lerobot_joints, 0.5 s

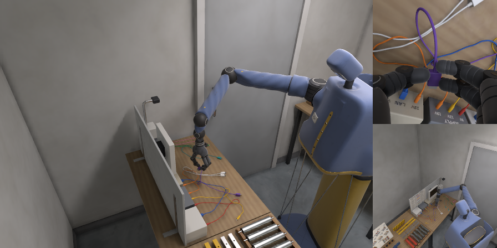R joints 94 32 -112 92 -62 8 14, 816 -135 114, -2 17 -99, -72 68 13, 10, tips 0 -19 159, 15 11 160, -15 17 160. Torso joints 795. Base. Camera 974 1208 1389, -4 -83 -56, -100 7 -3
{"j1.pos": 93.7, "j2.pos": 32.2, "j3.pos": -112.3, "j4.pos": 91.7, "j5.pos": -61.8, "j6.pos": 8.1, "j7.pos": 13.9, "grip.pos": 7, "thumb_x.pos": 0.0, "thumb_y.pos": -18.9, "thumb_z.pos": 159.0, "index_x.pos": 15.2, "index_y.pos": 10.7, "index_z.pos": 159.6, "middle_x.pos": -15.2, "middle_y.pos": 17.1, "middle_z.pos": 160.0, "t1.pos": 795.3, "forward.pos": 0.0, "left.pos": 0.0, "turn_left.pos": 0.0}

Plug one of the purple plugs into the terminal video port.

{"j1.pos": 88.6, "j2.pos": 29.0, "j3.pos": -111.1, "j4.pos": 77.9, "j5.pos": -59.1, "j6.pos": 6.6, "j7.pos": 25.4, "grip.pos": 0, "thumb_x.pos": 0.0, "thumb_y.pos": -1.6, "thumb_z.pos": 148.1, "index_x.pos": 15.2, "index_y.pos": -2.2, "index_z.pos": 152.2, "middle_x.pos": -15.2, "middle_y.pos": 2.7, "middle_z.pos": 153.0, "t1.pos": 796.0, "forward.pos": 0.0, "left.pos": 0.0, "turn_left.pos": 0.0}
